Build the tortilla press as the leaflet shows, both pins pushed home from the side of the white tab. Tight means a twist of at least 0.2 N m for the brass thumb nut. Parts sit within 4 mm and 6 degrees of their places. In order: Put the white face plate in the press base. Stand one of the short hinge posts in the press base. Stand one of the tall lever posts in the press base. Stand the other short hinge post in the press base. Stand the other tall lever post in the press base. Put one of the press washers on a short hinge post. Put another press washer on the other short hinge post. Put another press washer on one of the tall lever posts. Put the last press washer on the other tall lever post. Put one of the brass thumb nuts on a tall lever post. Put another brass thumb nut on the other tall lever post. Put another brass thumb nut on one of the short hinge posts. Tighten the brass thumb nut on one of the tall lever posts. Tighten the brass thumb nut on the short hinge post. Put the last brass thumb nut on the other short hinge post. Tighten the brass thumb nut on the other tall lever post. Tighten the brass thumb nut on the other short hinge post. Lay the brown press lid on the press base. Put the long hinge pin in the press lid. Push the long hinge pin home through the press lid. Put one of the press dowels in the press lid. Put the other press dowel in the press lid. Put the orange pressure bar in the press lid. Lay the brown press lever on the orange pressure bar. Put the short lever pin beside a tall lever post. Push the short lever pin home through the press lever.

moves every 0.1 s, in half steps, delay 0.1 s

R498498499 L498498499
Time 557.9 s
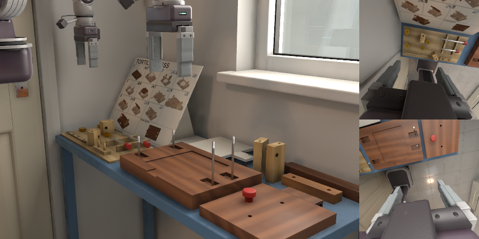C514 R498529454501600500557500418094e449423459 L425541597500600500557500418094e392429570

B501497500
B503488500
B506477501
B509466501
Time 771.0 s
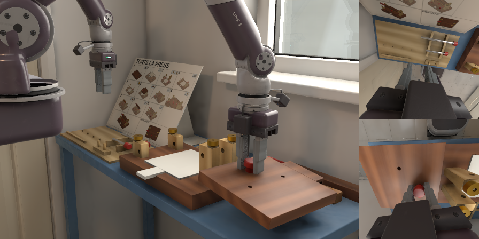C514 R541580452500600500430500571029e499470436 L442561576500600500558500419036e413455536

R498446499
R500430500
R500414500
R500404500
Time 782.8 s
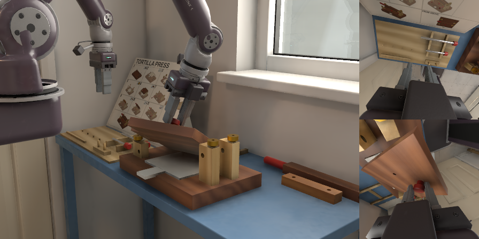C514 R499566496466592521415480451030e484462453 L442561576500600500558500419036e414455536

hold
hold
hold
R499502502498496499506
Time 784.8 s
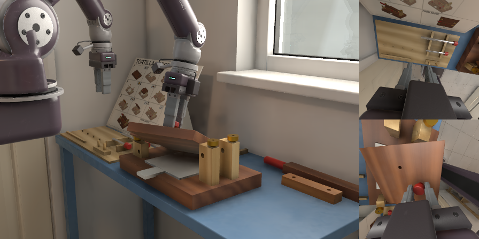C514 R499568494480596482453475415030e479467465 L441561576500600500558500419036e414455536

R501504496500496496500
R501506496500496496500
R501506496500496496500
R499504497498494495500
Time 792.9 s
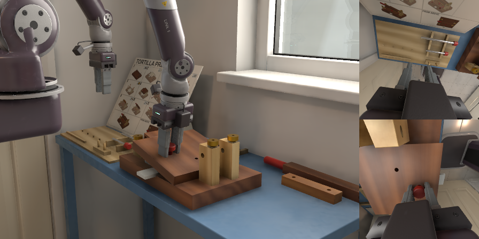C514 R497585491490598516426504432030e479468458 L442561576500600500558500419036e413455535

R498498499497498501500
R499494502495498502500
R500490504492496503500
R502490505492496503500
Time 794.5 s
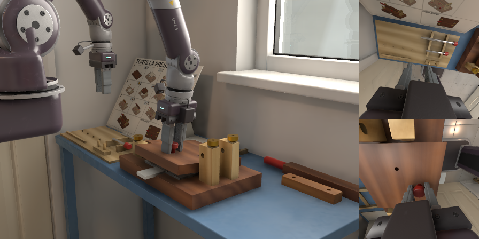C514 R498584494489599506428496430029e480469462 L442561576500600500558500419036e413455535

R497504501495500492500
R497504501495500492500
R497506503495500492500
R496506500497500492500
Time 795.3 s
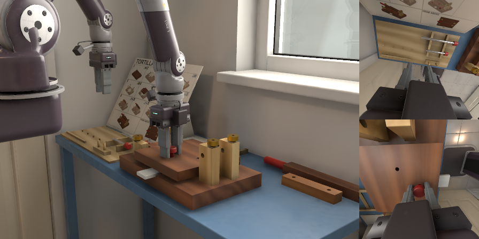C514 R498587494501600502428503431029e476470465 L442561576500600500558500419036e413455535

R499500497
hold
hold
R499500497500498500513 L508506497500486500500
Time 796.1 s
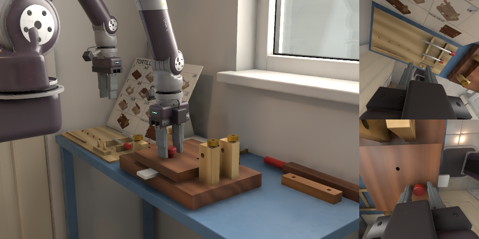C514 R498584494502600502428503431042e475468464 L448568574500600500585500447031e418460537

R499444497 L557558479501398498497
R499430497 L559562480501394498500
R502420494500496500500 L557562479503394499500
R521422469500478500500 L552560482503406499500
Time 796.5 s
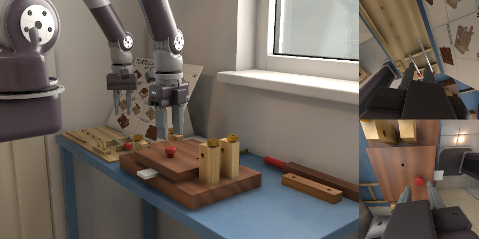C514 R498570494502600502429503430042e471457459 L461581571499600500597501524028e429472538

R545428440498456499500 L544556485501422498500
R563456415497436501500 L526546489501452496500
R573486402497424501500 L509534493503482497500
R577498395497420501500 L503518497
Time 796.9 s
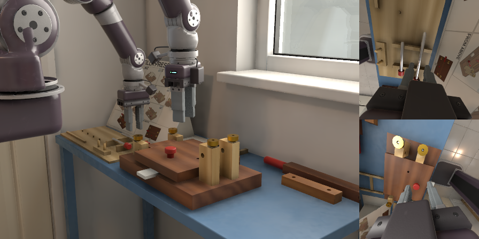C514 R511560477501600503467503406042e476450446 L467592569500600500581500559028e434482538

R577500397498420499500 L500504500
R577500397496420499500 L498498499500500500500
R574500398496422499500
R569500407498430499500
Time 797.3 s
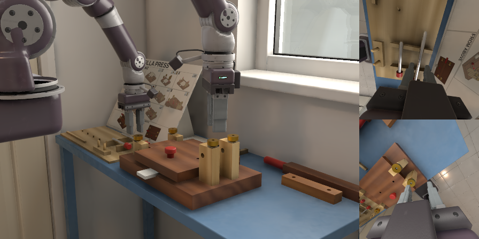C514 R528560455500600502526502404042e485452435 L467593569500600500581500559028e434482538

R556500421498442499500
R540500442496458499500
R525500464497472497500
R512498481499486497500
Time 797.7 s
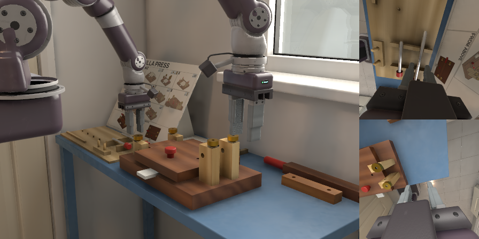C514 R537560442500600501557501418042e490454428 L467593569500600500581500559028e434482538

hold
hold
hold
hold
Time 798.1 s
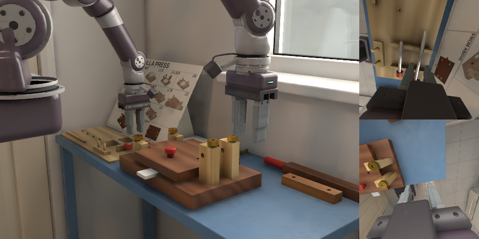C514 R538560442500600501558501419042e491454428 L467593569500600500581500559028e434482538

hold
R497498501
hold
R497498501
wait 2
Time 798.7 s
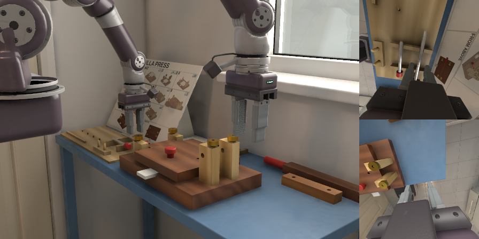C514 R538560442500600501558501419042e490454428 L467593569500600500581500559028e434482538

L498514499
L499530497498500499500
L499536497
L498530499
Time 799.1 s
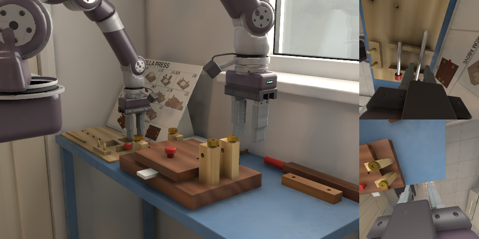C514 R538560442500600501558501419042e490454428 L468598568500600500581500559028e435487539

L496518499
hold
hold
hold
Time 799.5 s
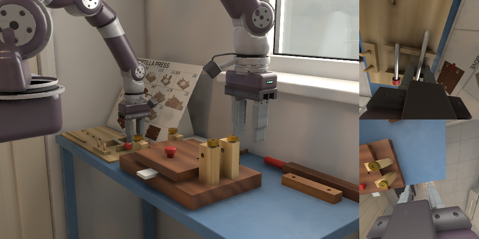C514 R538560442500600501558501419042e490454428 L467601568500600500581500559028e436489540

L500498500501500498472
hold
hold
hold
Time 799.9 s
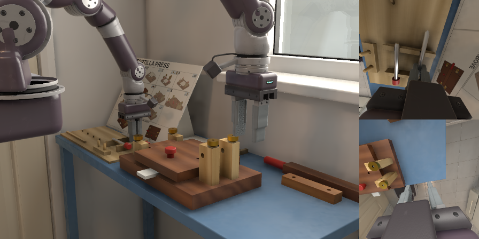C514 R538560442500600501558501419042e490454428 L467601568501600500581500559009e435489540

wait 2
L498486499
L498470499
L498450499
L497432497
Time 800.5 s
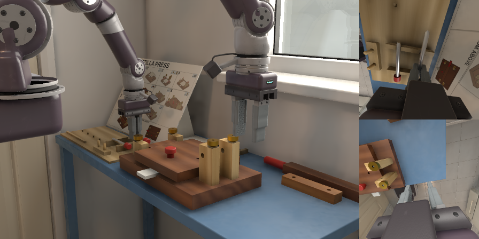C514 R538560442500600501558501419042e490454428 L467595568501600500581499559009e434484539

L497412492499504502500
L495402479499514502500
L488422442499540502500
L482450403499566502500
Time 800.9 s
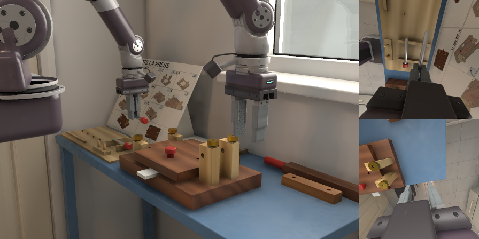C514 R538560442500600501558501419042e490454428 L466577562501600501589499546009e431468532

L477476384497578501500
L473492376497582501500
L472498373497584501500
L473498376497584501500
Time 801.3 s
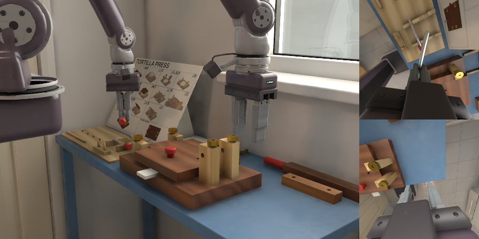C514 R538560442500600501558501419042e491454428 L461574536500600501599500487009e429458517

L473500376497584501500
L473504376497584501500
L475520383496578500500
L479542400496568500500
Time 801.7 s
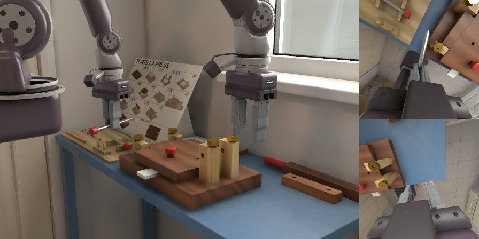C514 R538560442500600501558501419042e491454428 L456576509500600501573500432009e430455502

L485564438497544501500
L491576473497518501500
L495562492498506499500
L496538499499502497500
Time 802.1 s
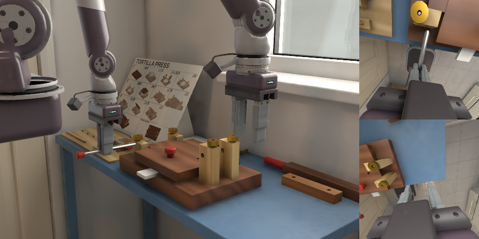C514 R538560442500600501558501419042e491454428 L455591501499600500558500418009e438466498

L496516499
hold
hold
L497500501
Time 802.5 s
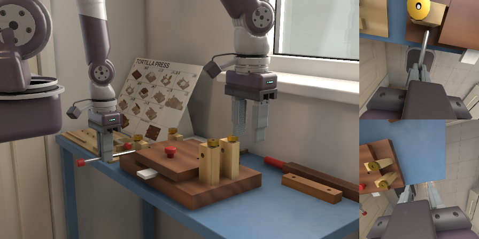C514 R538560442500600501558501419042e491454428 L454593501500600499558500418009e439468499

L499500502
L502500501
L506502500501498498500
L508502501
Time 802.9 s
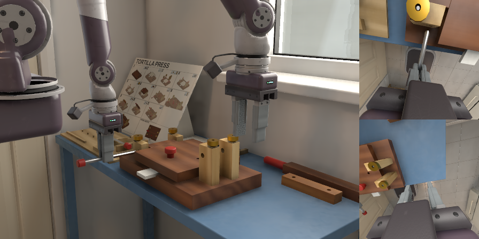C514 R538560442500600501558501419042e491454428 L455593501500600500558500419009e439469499

L509500504
L508498507
L505498508
L506498507
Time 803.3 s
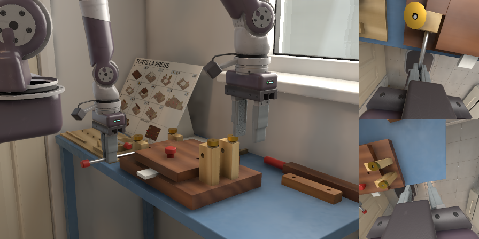C514 R538560442500600501558501419042e491454428 L458594502500600500558499419009e440469500

L507498505
L506498507
L508498507
L508498507
